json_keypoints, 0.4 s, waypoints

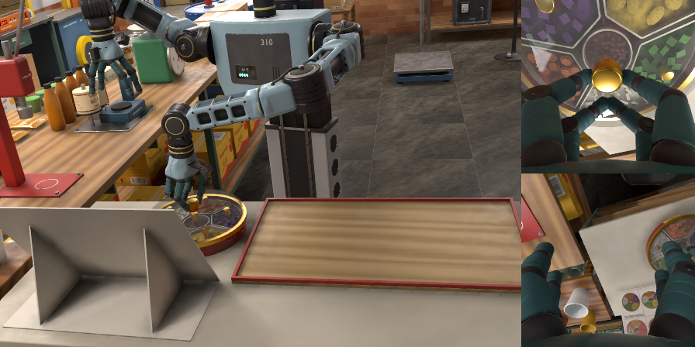R 348 -320 331, 0 0 -100, 0 100 0, 112, tips 19 -66 131, 19 66 131, -19 66 131, -19 -66 131. L 468 -53 85, -1 -10 -99, 98 -18 1, 24, tips 18 19 129, 19 -21 129, -19 -5 130, -19 4 130. Base. Camera 1523 803 751, -78 -47 -42, -46 88 -12
{"right": {"points": [348.4, -320.1, 450.7, 348.4, -385.8, 330.6, 348.4, -254.1, 330.8], "thumb": [18.6, -65.8, 131.2], "index": [18.6, 65.7, 131.2], "middle": [-18.6, 65.7, 131.2], "ring": [-18.6, -65.7, 131.2]}, "left": {"points": [468.9, -40.9, 204.5, 488.9, -57.2, 85.3, 446.1, -49.3, 84.9], "thumb": [18.3, 18.6, 129.2], "index": [18.6, -21.1, 129.2], "middle": [-18.6, -4.7, 129.7], "ring": [-18.6, 4.4, 129.8]}, "base": [0.0, 0.0, 0.000]}

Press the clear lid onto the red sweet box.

{"right": {"points": [352.0, -320.4, 450.2, 351.8, -386.2, 330.1, 351.8, -254.5, 330.2]}, "left": {"points": [470.6, -39.7, 210.3, 482.4, -56.7, 91.2, 454.0, -51.4, 91.2], "thumb": [18.1, -12.9, 112.7], "index": [18.6, 23.3, 100.6], "middle": [-18.6, 34.4, 94.3], "ring": [-18.6, -34.6, 93.5]}}
